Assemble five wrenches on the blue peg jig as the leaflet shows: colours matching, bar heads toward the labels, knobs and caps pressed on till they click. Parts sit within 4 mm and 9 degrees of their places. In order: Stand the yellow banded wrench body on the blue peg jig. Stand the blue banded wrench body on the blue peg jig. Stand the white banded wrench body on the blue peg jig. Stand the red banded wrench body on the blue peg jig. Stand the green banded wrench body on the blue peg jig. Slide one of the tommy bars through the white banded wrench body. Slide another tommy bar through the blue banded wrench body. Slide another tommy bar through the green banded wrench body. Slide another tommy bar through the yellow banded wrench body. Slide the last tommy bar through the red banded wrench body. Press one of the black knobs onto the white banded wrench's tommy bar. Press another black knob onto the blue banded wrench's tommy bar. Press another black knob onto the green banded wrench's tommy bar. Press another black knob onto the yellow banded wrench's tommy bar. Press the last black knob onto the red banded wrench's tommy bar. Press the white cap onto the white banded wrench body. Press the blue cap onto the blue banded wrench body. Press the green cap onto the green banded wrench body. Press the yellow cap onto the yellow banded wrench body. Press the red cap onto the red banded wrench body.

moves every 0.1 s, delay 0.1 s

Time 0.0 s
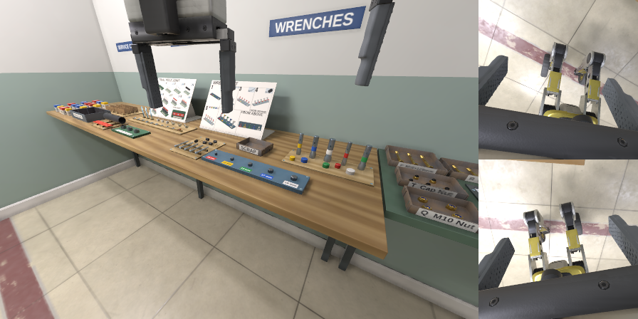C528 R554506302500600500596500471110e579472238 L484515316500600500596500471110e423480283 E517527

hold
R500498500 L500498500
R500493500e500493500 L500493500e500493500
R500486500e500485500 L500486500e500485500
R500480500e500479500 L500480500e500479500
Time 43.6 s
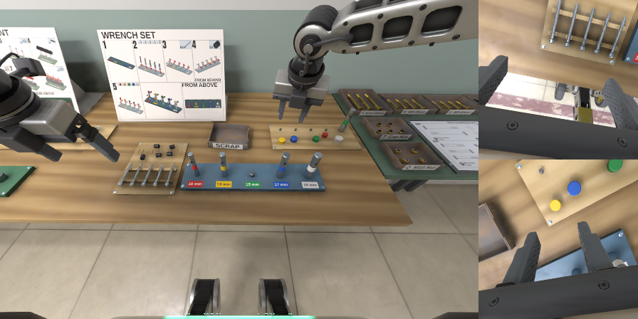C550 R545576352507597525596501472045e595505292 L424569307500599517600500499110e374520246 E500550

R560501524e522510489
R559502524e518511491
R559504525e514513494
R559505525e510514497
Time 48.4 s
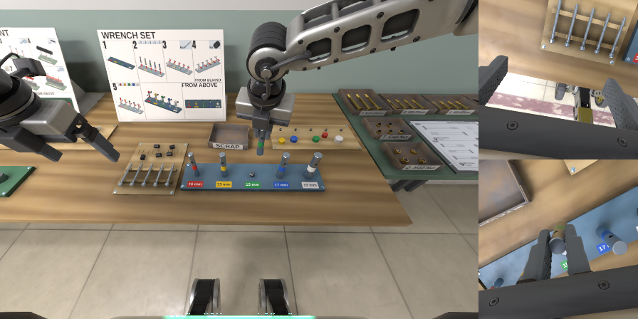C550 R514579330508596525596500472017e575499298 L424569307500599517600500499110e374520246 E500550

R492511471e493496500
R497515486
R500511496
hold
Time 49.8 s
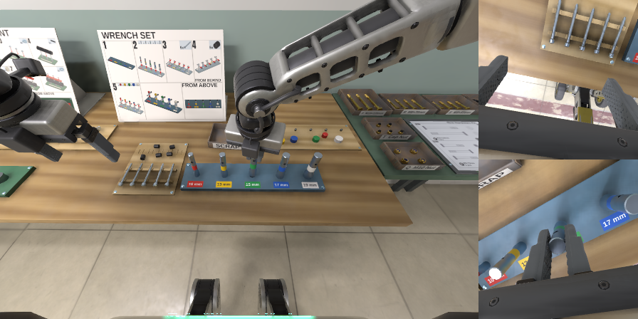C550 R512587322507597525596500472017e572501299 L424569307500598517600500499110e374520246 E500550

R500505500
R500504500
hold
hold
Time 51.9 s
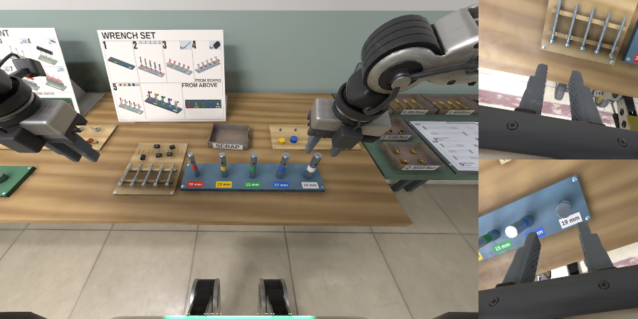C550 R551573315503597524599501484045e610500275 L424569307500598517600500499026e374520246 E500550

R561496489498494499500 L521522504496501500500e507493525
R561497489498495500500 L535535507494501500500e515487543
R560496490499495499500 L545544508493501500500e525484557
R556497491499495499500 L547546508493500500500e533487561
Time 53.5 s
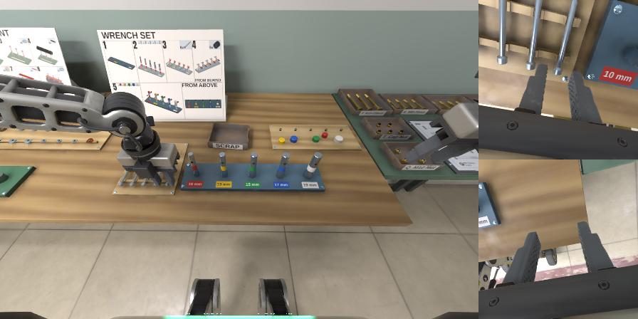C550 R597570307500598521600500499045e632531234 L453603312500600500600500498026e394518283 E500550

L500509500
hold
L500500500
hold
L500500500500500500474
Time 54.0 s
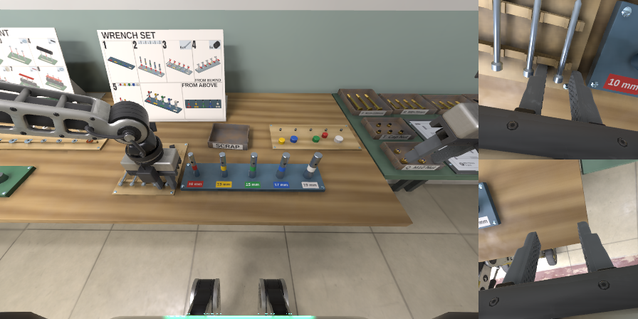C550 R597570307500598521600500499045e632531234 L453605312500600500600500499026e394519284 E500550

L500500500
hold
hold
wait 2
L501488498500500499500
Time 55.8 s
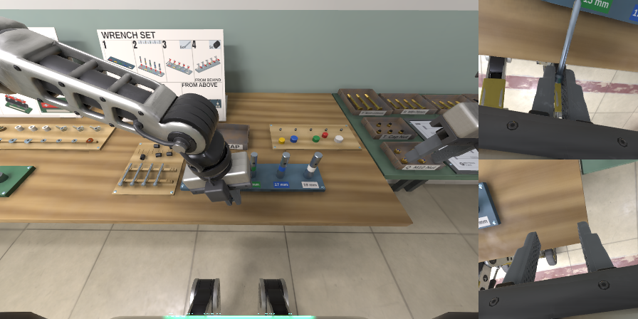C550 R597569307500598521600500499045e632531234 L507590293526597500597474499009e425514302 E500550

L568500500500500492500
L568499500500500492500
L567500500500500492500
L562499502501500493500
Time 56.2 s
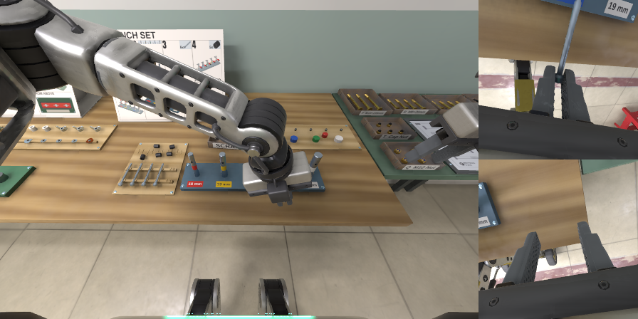C550 R597569307500598521600500499045e632531234 L535590293536593499593464499009e447518306 E500550

L555499505501500493500
L539499510500500495500
L522500513500499496500
L510500510
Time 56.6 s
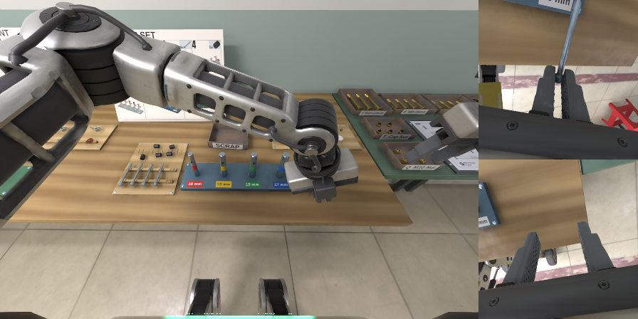C550 R597570307500598521600500499045e632531234 L551590296541591499591459499009e458522305 E500550

hold
hold
hold
hold
L500500503
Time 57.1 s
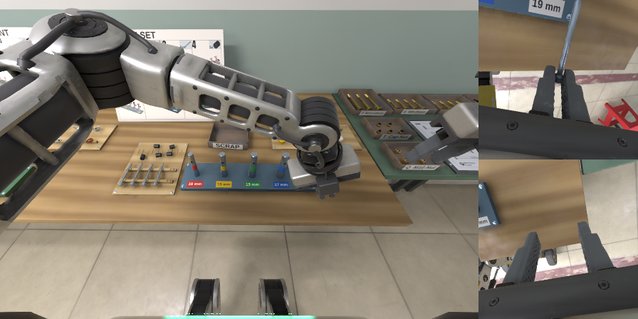C550 R597570307500598521600500499045e632531234 L552590297543590500590457500009e459523305 E500550

L500500505
L500500506
L500500506
L500500506
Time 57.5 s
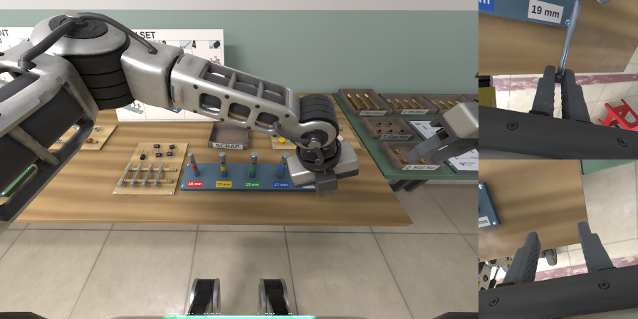C550 R597570307500598521600500499045e632531234 L552590299543590500590457499009e459523305 E500550

L500500506
L500500506
L500500506
L500500506
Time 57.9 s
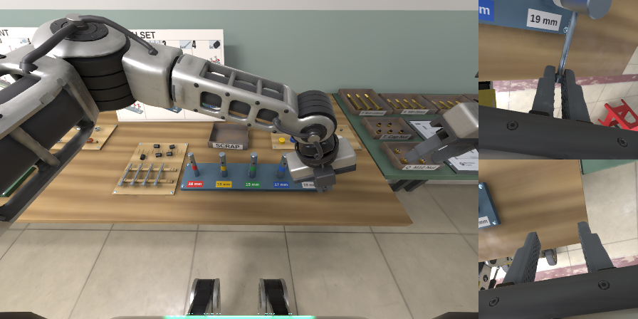C550 R597570307500598521600500499045e632531234 L552590302543590500590457499009e458524306 E500550

L500500506
L499500506
L499500506
L500500506
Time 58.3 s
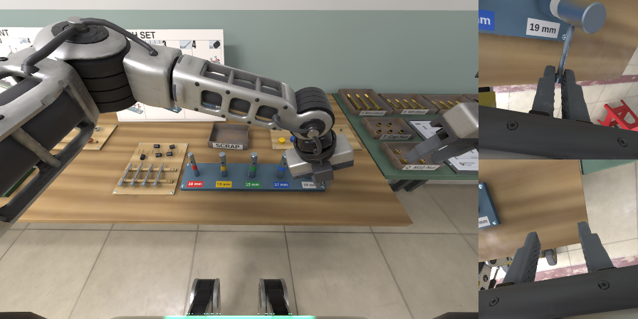C550 R597570307500598521600500499045e632531234 L552590305543590500590457499009e458525306 E500550

L500500506
L500500506
L500500506
L500500506
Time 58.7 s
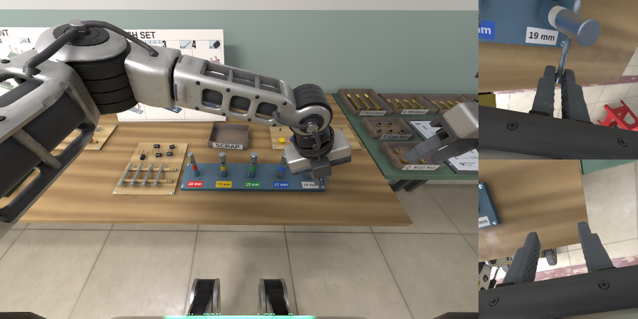C550 R597570307500598521600500499045e632531234 L552590307543590500590457499009e458525306 E500550

L500500506
L500500506
L500500506
L500500505
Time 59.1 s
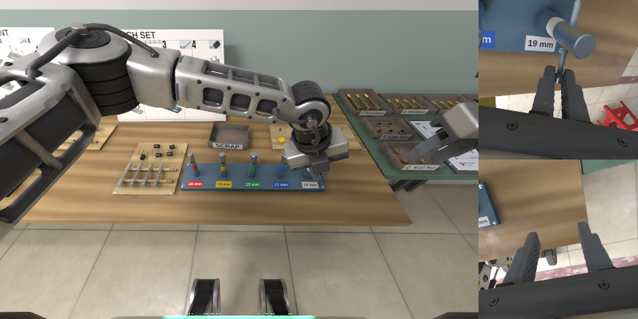C550 R597570307500598521600500499045e632531234 L552590310543590500590457499009e458526306 E500550

L500500506
L500500506
hold
hold
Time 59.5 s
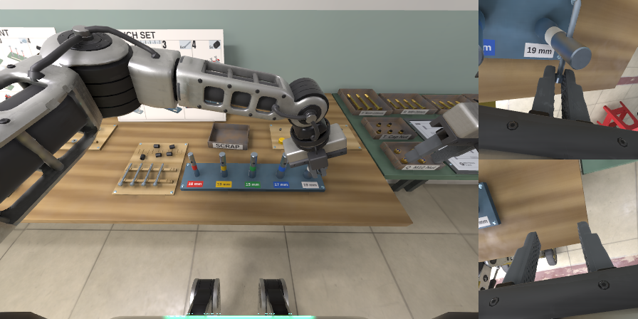C550 R597570307500598521600500499045e632531234 L552590312543590500590457500009e458526306 E500550

L500500500500500500517
hold
hold
hold
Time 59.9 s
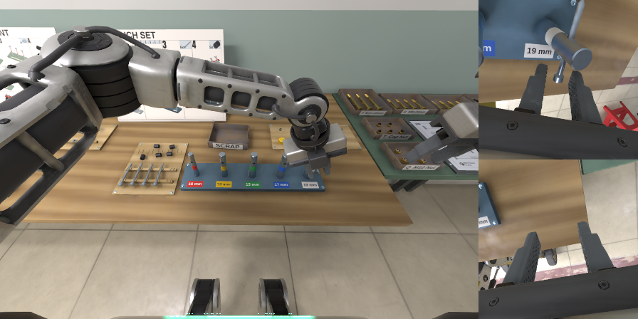C550 R597570307500598521600500499045e632531234 L552590312543590500590457499026e458527306 E500550

hold
L500493489e500489499
L496488479e497483499
L475488480500501503500e480483501
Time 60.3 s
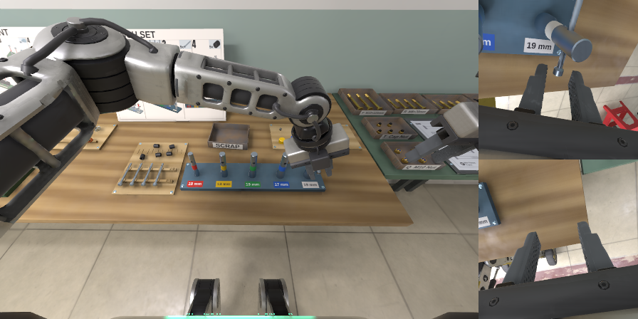C550 R597569307500598521600500499045e632531235 L552587307543590500590457499026e457522306 E500550

R500500500 L452493488500501505500e461486502
L437498495500500506500e451485499
L432501499500500508500e448490496
L431501501500500508500e447493492
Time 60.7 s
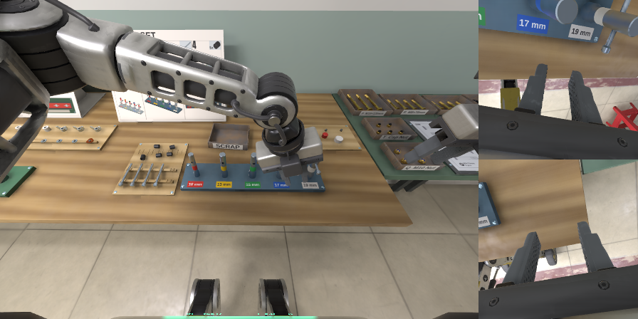C550 R597570307500598521600500499045e632531234 L528586304535594500594465499026e439517305 E500550

L431501501499500508500e448493488
L431502501499500508500e448493483
L431501501500500508500e449495479
L431501501500500508500e448495474
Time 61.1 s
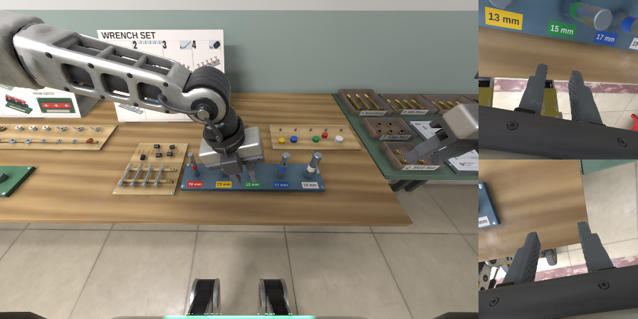C550 R597570307500598521600500499045e632531234 L499586305525597500597475499026e416514298 E500550

L431501501500501508500
L430502500499501508500
L430502501499500508500
L431503502500500509500e460503461
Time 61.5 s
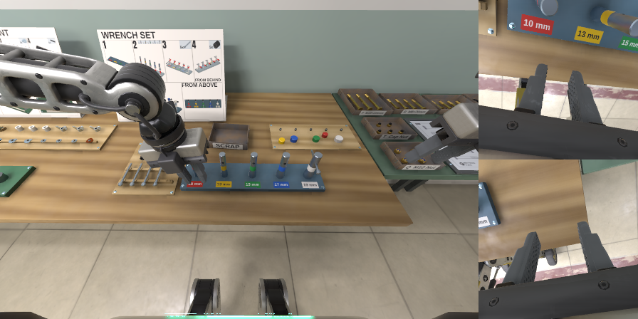C550 R597570307500598521600500499045e632531234 L474586305516599500599484498026e400514288 E500550

L433506503500500509500e467504462
L444515510500500509500
L457525516499500508500
L475527517499500507500
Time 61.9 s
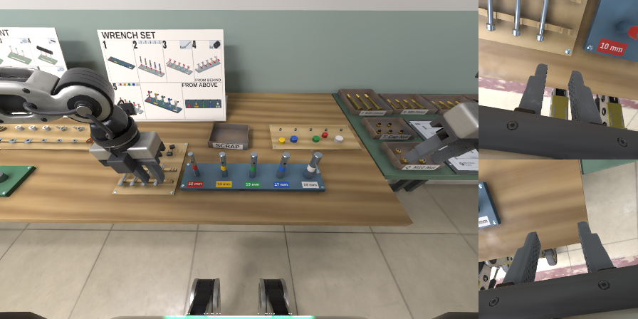C550 R597570307500598521600500499045e632531234 L447592309504600500600496498026e386518273 E500550

L490521513500500504500
L498511507
hold
hold
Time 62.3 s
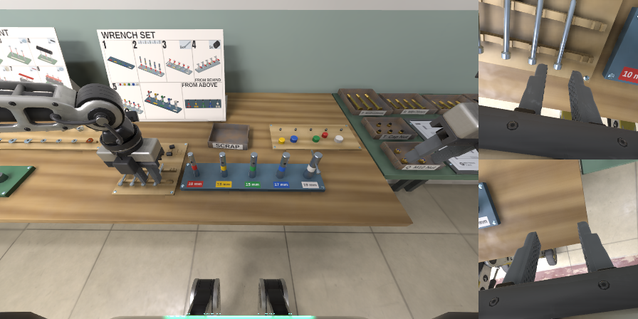C550 R597570307500598521600500499045e632531234 L445598312500600500600500498026e387520275 E500550

L500500500500500501500
hold
hold
L500508500
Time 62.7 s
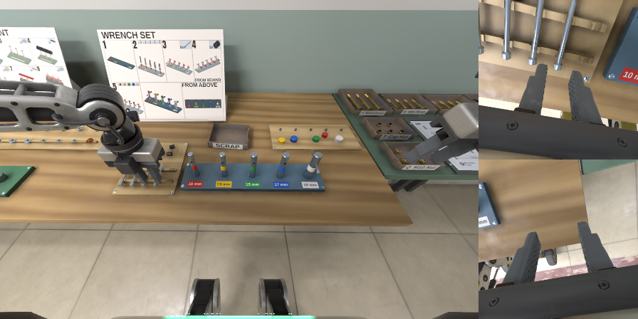C550 R597570307500598521600500499045e632531234 L445598312500600500600500498026e387520276 E500550

L500516500
L500518500
L499515500
L500509500
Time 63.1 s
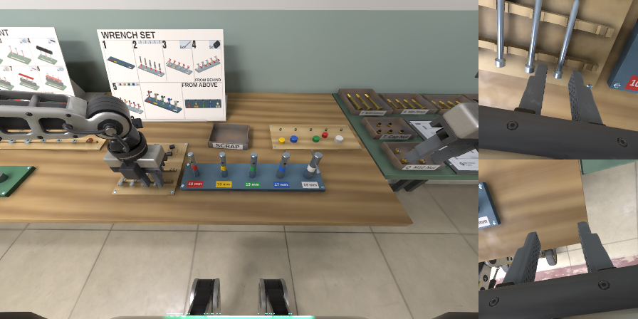C550 R597570307500598521600500499045e632531234 L445604312499600500600501499026e388522277 E500550

hold
L500500500501499500500
hold
hold
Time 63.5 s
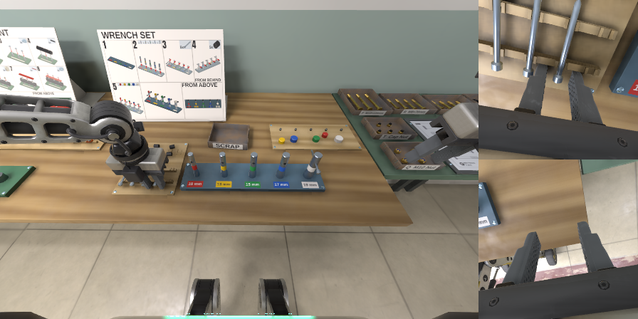C550 R597570307500598521600500499045e632531234 L445605312500600500600500499026e388523278 E500550

L500500500500500500474
hold
hold
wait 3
L501488498
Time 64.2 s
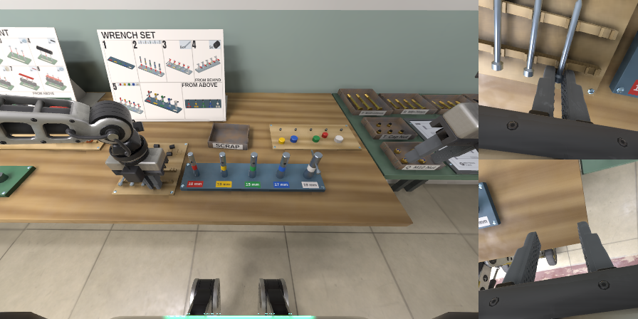C550 R597570307500598521600500499045e632531234 L445605312500600500600500499009e388523277 E500550

L503476492500500499500e497489493
L508470474e493487487
L516472457499500499500e494489488
L532477459
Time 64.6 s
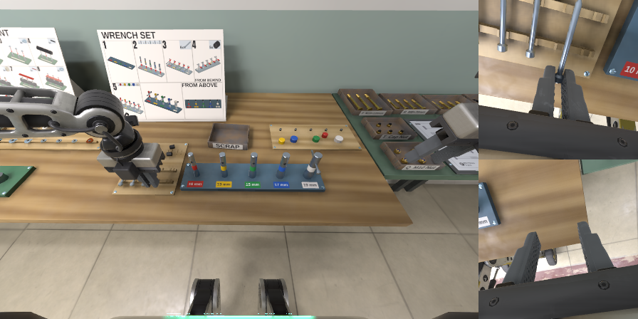C550 R597570307500598521600500499045e632531234 L446597307500600501600500499009e386519274 E500550

L548485470499500498500
L560493484
L565498493500500498500e556489550
L568500498500500498500e564493547
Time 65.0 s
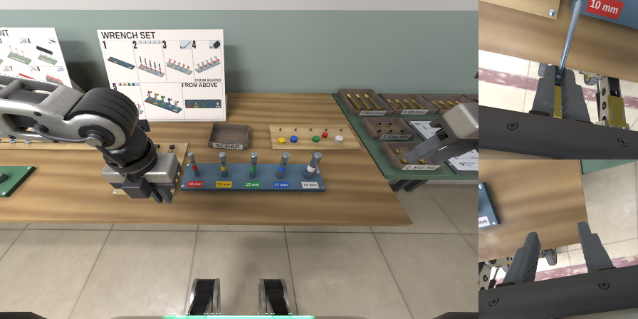C550 R597570307500598521600500499045e632531234 L468590294502600500600498499009e401514289 E500550

L569500500e566497539
L569500500500500498500e566502531
L569500500500500497500e564504523
L568500499e564505516
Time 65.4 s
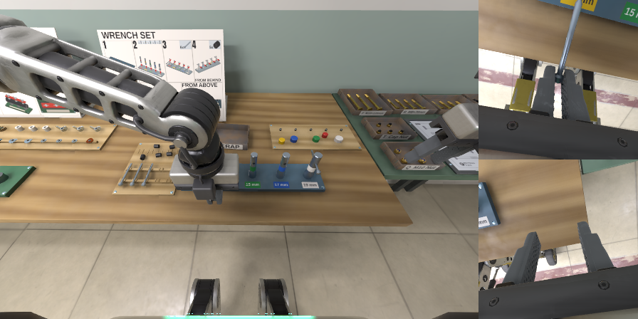C550 R597570307500598521600500499045e632531234 L496590294503600500600497499009e429513303 E500550

L567501500e565504509
L563500502500500498500e557506504
L556500505
L539500510
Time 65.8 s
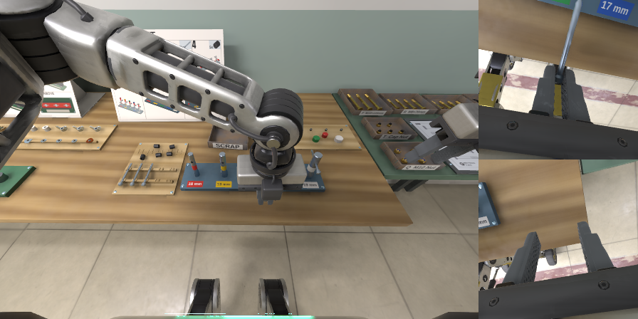C550 R597570307500598521600500499045e632531234 L520590294505600500600495499009e449515305 E500550

L524500513501500498500
L511500510
hold
hold
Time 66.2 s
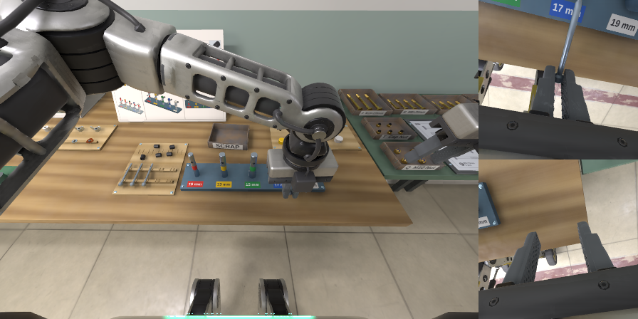C550 R597570307500598521600500499045e632531234 L531590298507600500600493499009e458517305 E500550

hold
L500500502
L500500504
L500500506
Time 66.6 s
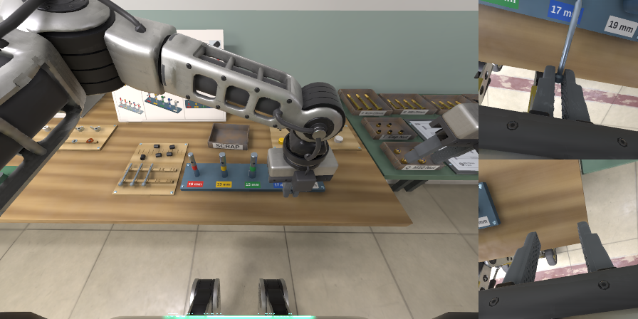C550 R597570307500598521600500499045e632531234 L532590299507600500600493499009e458517305 E500550

L501500506
L501500506
L501500505
L500500506
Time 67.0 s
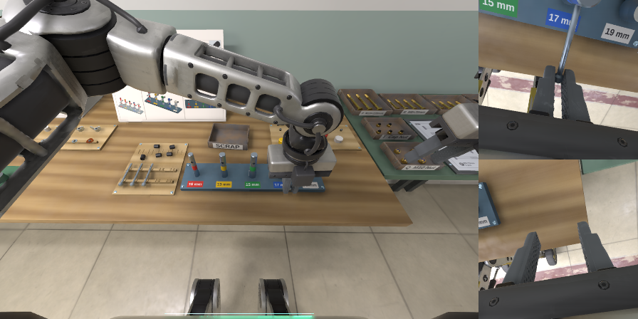C550 R597570307500598521600500499045e632531234 L532590301507600500600493499009e458518305 E500550

L500500506
L500500506
L500500506
L500500506
